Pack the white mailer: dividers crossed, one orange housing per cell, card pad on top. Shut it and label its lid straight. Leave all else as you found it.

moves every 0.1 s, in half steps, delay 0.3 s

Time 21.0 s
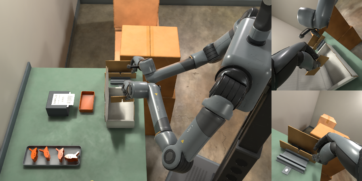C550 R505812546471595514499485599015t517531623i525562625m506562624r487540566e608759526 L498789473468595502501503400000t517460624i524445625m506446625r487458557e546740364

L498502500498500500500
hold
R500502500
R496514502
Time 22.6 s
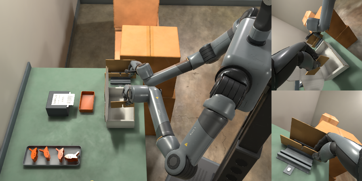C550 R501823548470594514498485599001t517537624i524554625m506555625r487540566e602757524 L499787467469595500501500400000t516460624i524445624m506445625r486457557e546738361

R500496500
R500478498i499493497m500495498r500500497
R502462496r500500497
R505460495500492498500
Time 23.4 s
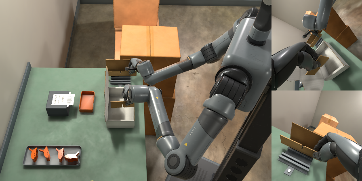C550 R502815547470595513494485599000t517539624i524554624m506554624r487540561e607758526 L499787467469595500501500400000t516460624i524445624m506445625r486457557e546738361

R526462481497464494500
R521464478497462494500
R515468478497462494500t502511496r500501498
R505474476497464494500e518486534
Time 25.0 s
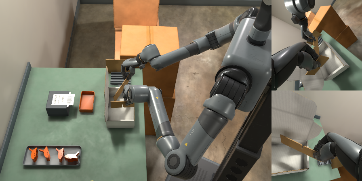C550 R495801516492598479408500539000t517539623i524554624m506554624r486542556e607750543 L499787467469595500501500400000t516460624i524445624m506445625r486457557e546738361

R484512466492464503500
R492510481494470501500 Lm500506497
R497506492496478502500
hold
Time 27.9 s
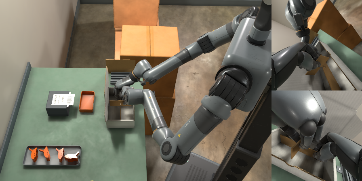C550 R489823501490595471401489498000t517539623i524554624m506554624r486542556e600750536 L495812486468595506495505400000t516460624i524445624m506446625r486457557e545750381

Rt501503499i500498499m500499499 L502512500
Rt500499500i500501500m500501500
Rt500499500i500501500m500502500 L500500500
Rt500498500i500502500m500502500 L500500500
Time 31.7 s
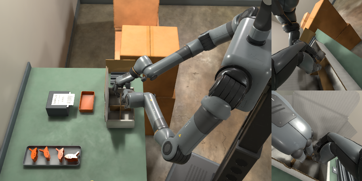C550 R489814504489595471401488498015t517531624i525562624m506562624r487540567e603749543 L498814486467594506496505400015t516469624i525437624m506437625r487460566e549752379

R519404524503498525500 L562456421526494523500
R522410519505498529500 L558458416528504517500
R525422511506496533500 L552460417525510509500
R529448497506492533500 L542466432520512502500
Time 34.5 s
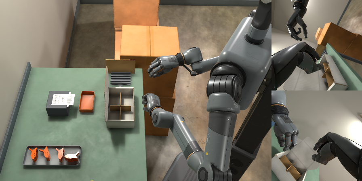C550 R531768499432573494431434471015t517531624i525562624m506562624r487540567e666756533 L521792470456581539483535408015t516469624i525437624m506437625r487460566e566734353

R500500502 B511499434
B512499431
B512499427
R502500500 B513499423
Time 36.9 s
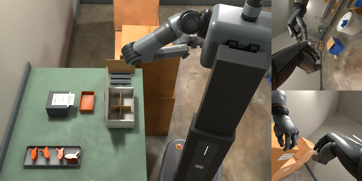C550 R636768578474573563452434558015t517531624i525562624m506562624r487540567e707756459 L605793579524581553407535489015t516469624i525437624m506437625r487460566e505735501

B502499488
R498498500 B500499495
B497499503
L498498498 B491499514
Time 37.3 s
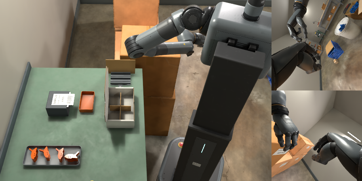C550 R644768578479573565457434561015t517531624i525562624m506562624r487540567e706756454 L613793581528581551406535496015t516469624i525437624m506437625r487460566e508734510

B483499527
R496498496 L496498498 B476499537
R495498493 L495498493 B469498545
B463498554
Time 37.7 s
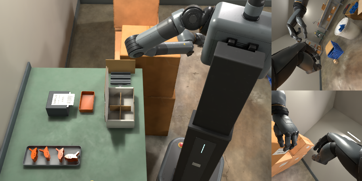C550 R640768577477573564455434560015t517531624i525562624m506562624r487540567e705756455 L610793579526581552406534494015t516469624i525437624m506437625r487460566e505734501

R498498496 L498498496 B459497562
B456497567
B453497571
B452497573
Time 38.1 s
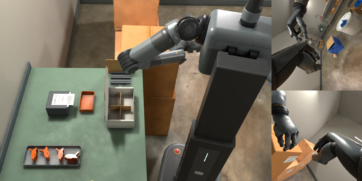C550 R619768566468573560446434552015t517531624i525562624m506562624r487540567e703756456 L589793563518581555408535479015t516469624i525437624m506437625r487460566e498734468

R500500498 B452496576
B454496575
B456497569
B459497562
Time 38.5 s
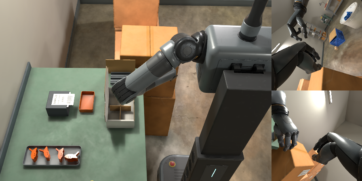C550 R594768545455573551436434539015t517531624i525562624m506562624r487540567e700756456 L565793535505581558415535459015t516469624i525437624m506437625r487460566e497734421

B464498554
R504500504 B471498545
B477499534
B484499524
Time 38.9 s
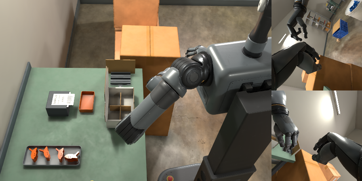C550 R575768520445573540429434524015t517531624i525562624m506562624r487540567e697756457 L548792505493581558426535442015t516469624i525437624m506437625r487460566e506734381

L501502506 B491499512
R501502506
hold
hold
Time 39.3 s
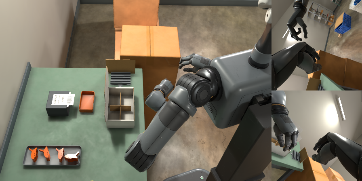C550 R568768507441573535427434517015t517531624i525562624m506562624r487540567e696756456 L543792489487581557432535435015t516469624i525437624m506437625r487460566e512734366

R500500500
hold
hold
hold
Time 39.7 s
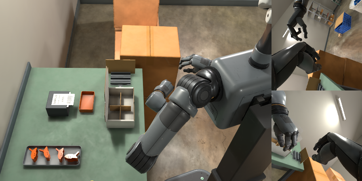C550 R569768508442573535427434518015t517531624i525562624m506562624r487540567e697756456 L544793490487581557432535435015t516469624i525437624m506437625r487460566e512734366

hold
hold
hold
R500504500 L500504500 B500500500
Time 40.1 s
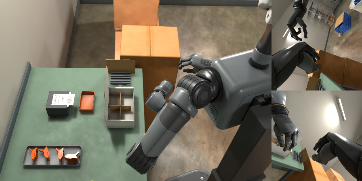C550 R568768507441573535427434517015t517531624i525562624m506562624r487540567e697756456 L543792489487581557432535435015t516469624i525437624m506437625r487460566e512734366

R500516498e500516500 L500516498e500516500
R500532500e500534500 L500532500e500534500
R500544500e500544498 L500544500e500544500
R500548502e498544496 L500548502e502546500
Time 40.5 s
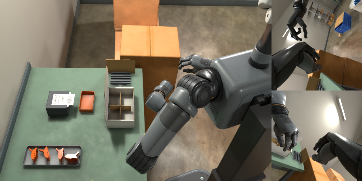C550 R568769507441573535427434517015t517531624i525562624m506562624r487540567e696757456 L543793489487581557432535435015t516469624i525437624m506437625r487460566e512736366

R500548500e498542498 L500548500e502544500
R500540500e500540502 L500540500e500540500
R500524500e503534506 L500524500e496530500
hold
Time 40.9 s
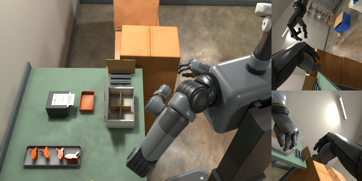C550 R568779508441573535427434517015t517531624i525562624m506562624r487540567e696767455 L543803490487581557432535435015t516469624i525437624m506437625r487460566e513746366

hold
hold
hold
hold
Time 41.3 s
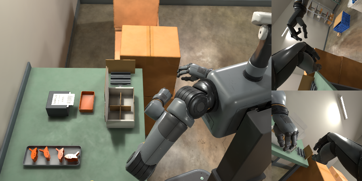C550 R568783508441573535427434517015t517531624i525562624m506562624r487540567e696771456 L543807490487581557432535435015t516469624i525437624m506437625r487460566e512749366

L480504480496502498500t501505500i500495500m500496500
L461510457495502493500t501510500i501490500m500490500
L449518434491504491500t500511500i501489500m500489500
L445526419487504488500
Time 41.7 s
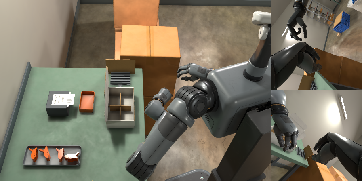C550 R568783507441573535427434517015t517531624i525562624m506562624r487540567e696771456 L543808489487581557432535435015t516469624i525437624m506437625r487460566e510747365

R500500498 L444530413485502486500
L443532415486500484500
L441534417484500484500
L439534420484498484500
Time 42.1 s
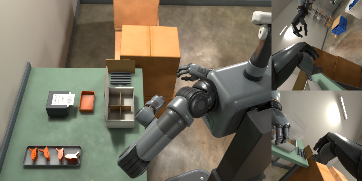C550 R568783507441573535427434517015t517531624i525562624m506562624r487540567e696771456 L532812474495586551433535434037t517480624i526426624m506426625r487460566e503729362

L432532424484496484500
L426528427482494484500
L419524432482492484500
L414520440482490486500
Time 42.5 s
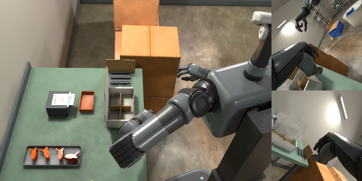C550 R568783507441573535427434517015t517531624i525562624m506562624r487540567e696771456 L519819456506591540438535430038t516480624i526426624m506426625r487460566e497715365

L409516447481488488500
L407510451481486490500
L404502457483486492500
L400496460485484494500
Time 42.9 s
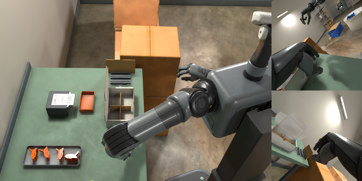C550 R568783507441573535427434517015t517531624i525562624m506562624r487540567e696771456 L501824441514595528447532421038t516480624i526426624m506426625r487460566e493710371

L399492464484484498500
L401488466486484502500
L401482466485482506500
L403478469485482508500
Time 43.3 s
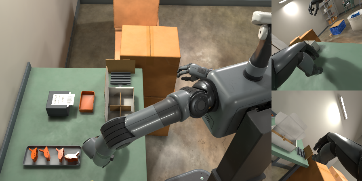C550 R568783507441573535427434517015t517531624i525562624m506562624r487540567e696771456 L479824432517597519458524412038t516480624i526426624m506426625r487460566e491709374

L405476467486482513500
L407474467486482516500
L409474465486482520500
L415474466487482527500
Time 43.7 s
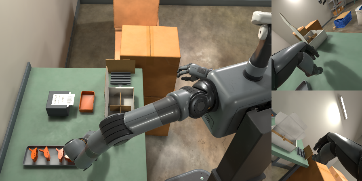C550 R568783507441573535427434517015t517531624i525562624m506562624r487540567e696771456 L457820424511599510469513406038t516480624i526426624m506426625r487460566e490706377

L433482472487482529500
L450490480487482529500
L471498489489486525500
L489506495492492517500
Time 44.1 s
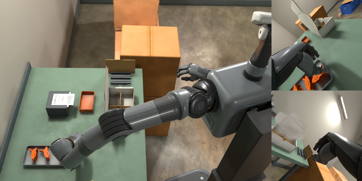C550 R568783507441573535427434517015t517531624i525562624m506562624r487540567e696771456 L437814417493600500482499402038t516480624i526426624m506426625r487460566e489700379

L498506498495496509500
L500504498497498506500
hold
hold
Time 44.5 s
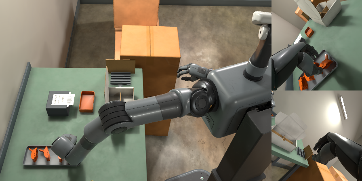C550 R568783507441573535427434517015t517531624i525562624m506562624r487540567e696771456 L432814414479597492492490401038t516480624i526426624m506426625r487460566e489695381

hold
L500510500
L500522502500498502500
L500528500
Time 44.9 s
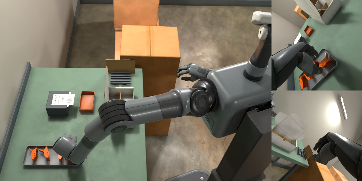C550 R568783507441573535427434517015t517531624i525562624m506562624r487540567e696771456 L432815414477597491493489401038t516480624i526426624m506426625r487460566e489695381

L500528500t500495500i500502500m500503500
L498528500t500493500i500504500m500506500
L498524502i500504500
L500514502t500494500i500504500m500506500
